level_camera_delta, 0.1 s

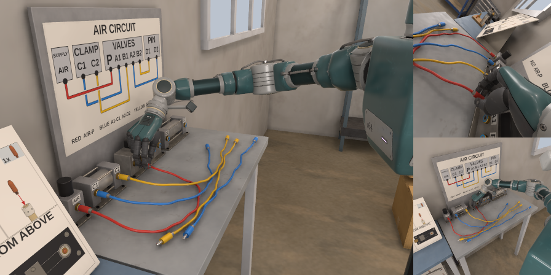R -175 406 826, -13 98 -12, -34 -16 -93, 8, tips 16 34 124, 24 58 125, 6 57 125, -11 43 56, -22 42 51. Base. Camera 454, 0 37 93, 100 0 0

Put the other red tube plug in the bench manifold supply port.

R499499501500500500492t501522491i498492497m498487493r500500500l500500500 B500500500
